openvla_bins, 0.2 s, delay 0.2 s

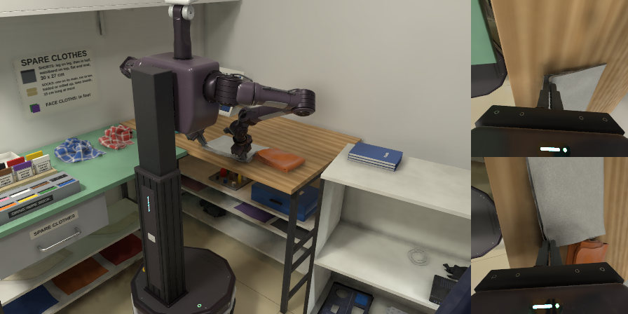R 43 0 1919, 14 60 79, 58 -69 42, 4. L -165 -70 2056, 40 70 59, 58 -70 42, 3. Base. Camera 1661, 2 -90 -43

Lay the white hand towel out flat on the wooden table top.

128 128 128 128 128 128 41 128 128 128 128 128 128 42 128 128 128
